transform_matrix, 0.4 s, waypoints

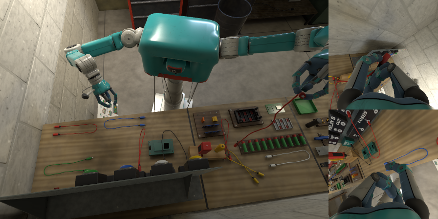R 432 -281 1109, 43 43 -79, -73 -35 -59, 0, tips 0 22 80, 15 0 123, 0 -7 98, -15 0 123. L 472 356 1483, 81 -50 -31, 26 -17 95, 0, tips 0 -22 80, 12 0 123, 0 8 98, -10 0 122. Base. Camera 755 34 1860, -41 -6 -91, -17 98 1
right matrix: 0.531 -0.731 0.428 0.432 -0.830 -0.348 0.435 -0.281 -0.169 -0.586 -0.792 1.109; gripper: 0.000; thumb: 0.000 0.022 0.080; index: 0.015 0.000 0.123; middle: 0.000 -0.007 0.098; ring: -0.015 0.000 0.123
left matrix: 0.529 0.263 0.807 0.472 0.849 -0.168 -0.502 0.356 0.004 0.950 -0.311 1.483; gripper: 0.000; thumb: 0.000 -0.022 0.080; index: 0.012 0.000 0.123; middle: 0.000 0.008 0.098; ring: -0.010 0.000 0.122
base: 0.000 0.000 0.000

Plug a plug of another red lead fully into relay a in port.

right matrix: 0.530 -0.732 0.429 0.432 -0.830 -0.343 0.440 -0.281 -0.175 -0.589 -0.789 1.109; thumb: 0.000 0.024 0.085; middle: 0.000 -0.017 0.087; ring: -0.014 0.000 0.123
left matrix: 0.527 0.261 0.809 0.472 0.850 -0.170 -0.499 0.356 0.007 0.950 -0.311 1.484; thumb: 0.000 -0.023 0.085; index: -0.001 0.000 0.116; middle: 0.000 0.016 0.088; ring: 0.005 0.000 0.114
